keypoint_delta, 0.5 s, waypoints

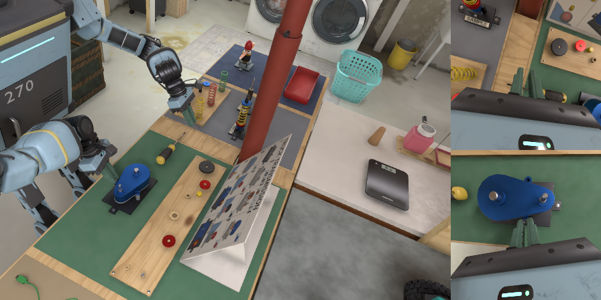R -231 821 617, 41 91 -7, -15 -1 -99, 8. L -1 768 879, 48 86 -18, -34 -1 -94, 12. Base. Camera 884, 12 71 69, 99 -16 0

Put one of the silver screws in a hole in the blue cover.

R501508500498500493500500508 L501500500 B500500500
